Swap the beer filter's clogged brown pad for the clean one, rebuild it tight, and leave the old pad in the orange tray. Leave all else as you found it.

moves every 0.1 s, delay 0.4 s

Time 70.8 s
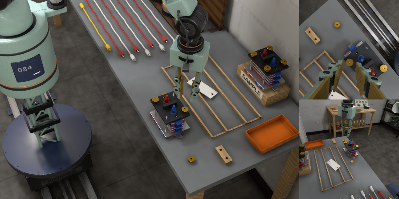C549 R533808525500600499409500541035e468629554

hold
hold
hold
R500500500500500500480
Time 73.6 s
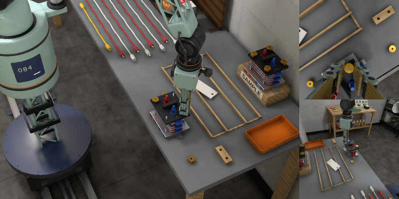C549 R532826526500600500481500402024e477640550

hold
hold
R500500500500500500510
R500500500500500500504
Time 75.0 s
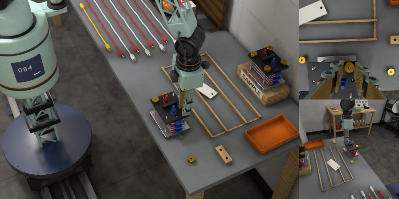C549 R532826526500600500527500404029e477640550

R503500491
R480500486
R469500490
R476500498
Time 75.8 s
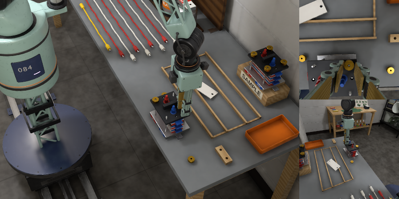C549 R529826524500600500527500404029e476640549

R503500491
R479500486
R469500490
R476500498
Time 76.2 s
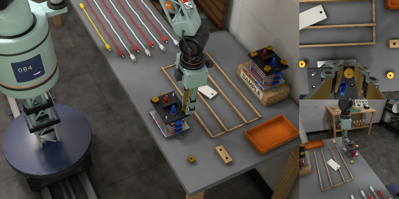C549 R537826527499600500527500404029e478641551

R496500508
R521500514
R532500510
R525500502
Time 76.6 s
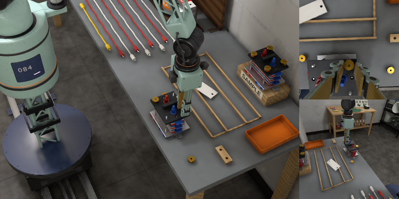C549 R529826524500600500527500404029e476640549

R503500491
R479500486
R468500490
R476500498
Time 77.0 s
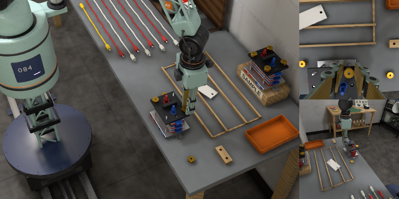C549 R537826527500600500527500404029e478641551

R496500508
R521500514
R532500510
R525500502
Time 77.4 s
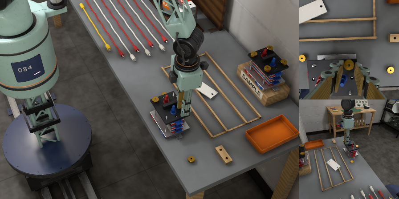C549 R529826524500600500527500404029e476640549

R503500492
R479500486
R468500489
R476500498
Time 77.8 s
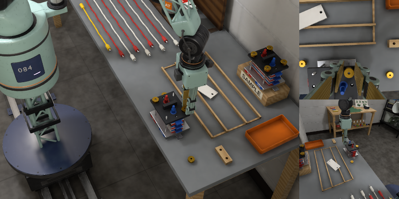C549 R537826527500600500527500404029e478641551

R496500508
R521500514
R532500511
R525500502
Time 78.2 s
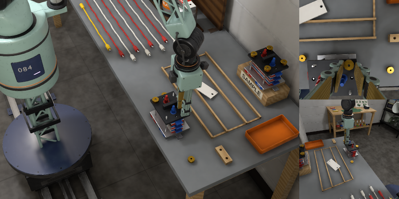C549 R529826524500600500527500404029e476640549

R503501491
R479500485
R468500490
R476500498
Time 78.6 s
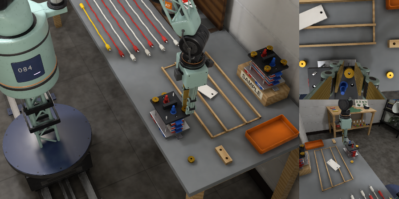C549 R537826527500600500527500404029e478641552

R496500508
R521500514
R532500510
R525500502
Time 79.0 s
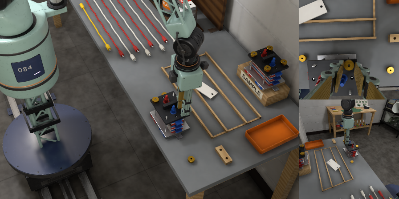C549 R529826524500600500527500404029e476640549

R503500492
R479500486
R468500489
R476500498
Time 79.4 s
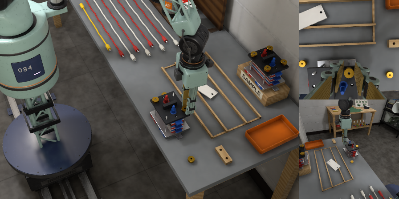C549 R537826527500600500527500404029e478641551

R496500508
R521500514
R532500510
R524501501
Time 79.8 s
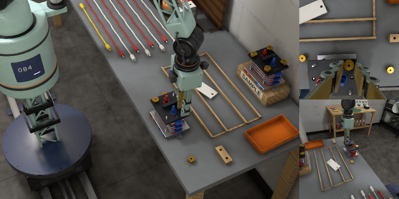C549 R529825524500600500527500404029e476640549

R502500491
R478500486
R469500490
R477500498
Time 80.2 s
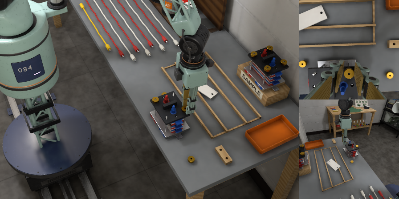C549 R537826527500600500527500404029e478641552

R497500509
R521499514
R531499510
R524500502
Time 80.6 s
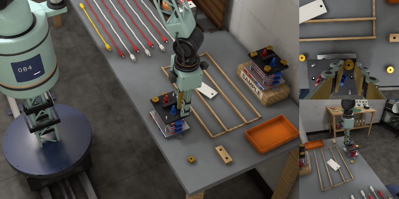C549 R529826524500600500527500404029e476640549

R503501491
R479500486
R468500490
R476500498
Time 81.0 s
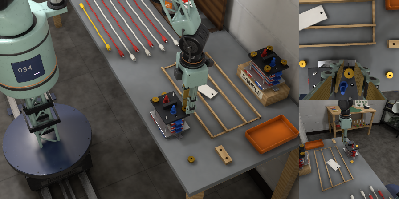C549 R537825527500600499527500404029e478640552

R497501509
R521500514
R527500510
R509501502
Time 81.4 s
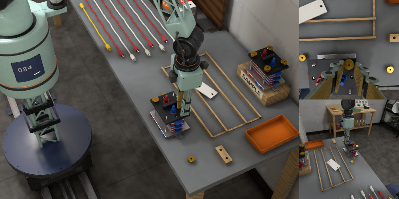C549 R529825524500600500527500404029e475639549

R490500494
R488500494
hold
hold
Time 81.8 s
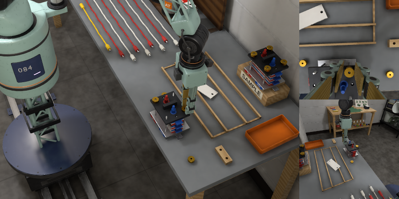C549 R536825527500600499527499404030e477640552

hold
R501500500500500500486
hold
hold
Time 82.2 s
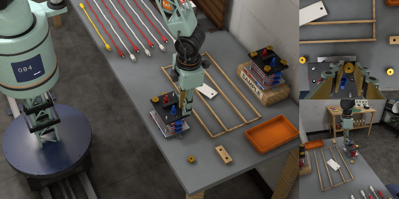C549 R532825525500600500527500404029e476640550

R500500500
R500499500
R500498500
R500496500500493500500
R500496500500478500500
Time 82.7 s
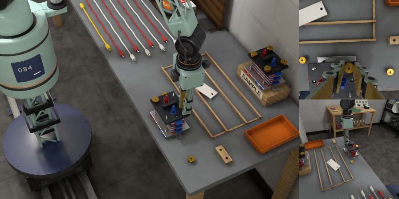C549 R533825526500600500527500404024e476640550

R500496500500465500500
R500497500500469500500
R500500500500486500500
R500501500500497500500
R500500500
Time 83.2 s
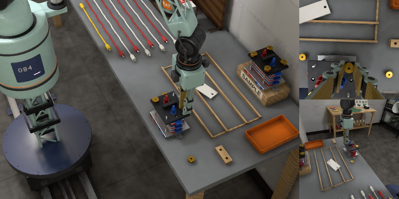C549 R533825525500600500539500408024e476640550

hold
R500495500
R500488500
R501482496500501500500
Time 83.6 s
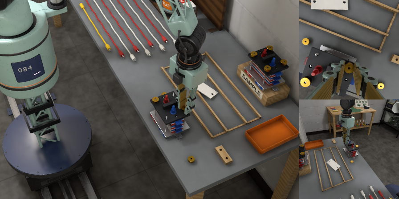C549 R533824525500600500564500423024e476639550

R504481491500503500500
R509491481500504501500
R515503471500505501500
R518520465500506500500
R516532466500507499500
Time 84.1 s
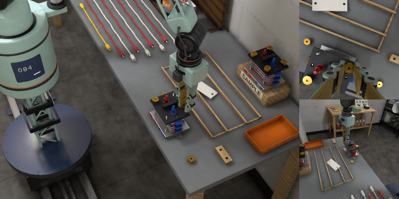C549 R533820525501600500563499422024e474636551

R512542474499506498500
R508548483498506498500
R504550491498506498500
R502547497498505499500
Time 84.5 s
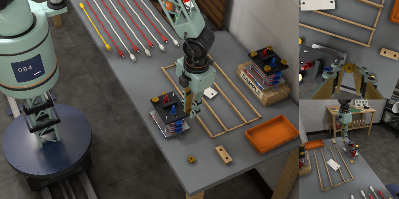C549 R538820514499600501557502418024e475642545

R500537500498503499500
R500524501
R499512501499501499500
hold
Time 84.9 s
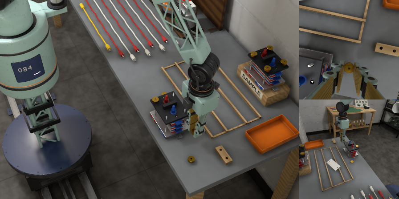C549 R542839506499600501549502413024e483658536

hold
hold
R500500500500500500510
R500500500500500500508
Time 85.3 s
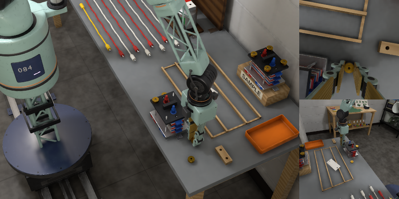C549 R542851506500600500547500412024e487666535

hold
hold
R500499500
R500492500
R500482500
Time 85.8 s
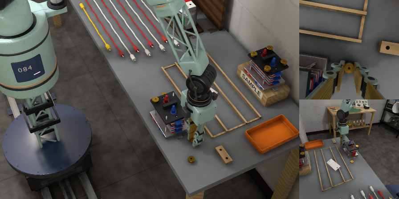C549 R542851506500600500546500411028e487666535

R500467500500501500500
R500457500501502500500
R499450501501503500500
R496449503501504501500
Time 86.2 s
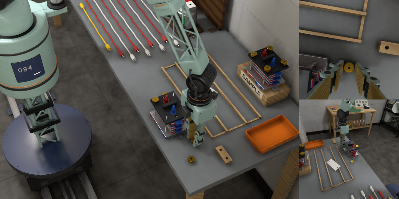C549 R542849506500600499546500411032e487665535

R490451508500504501500
R483457515500504501500
R474467523501504501500
R466478528501504501500
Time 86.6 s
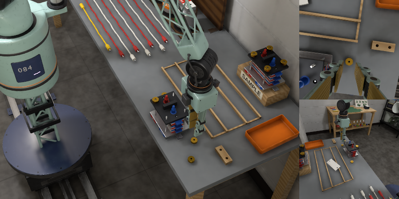C549 R542830506501600500543499410032e480652538

R461490531501504501500
R459496533501504502500
R459500534501504502500
R460502534501503502500
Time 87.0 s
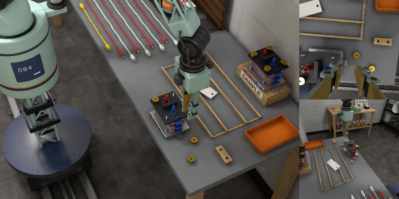C549 R533814514501600499538499407032e471636545

R462506532501503502500
R467513527502503502500
R477522519502503502500
R487529510501502502500
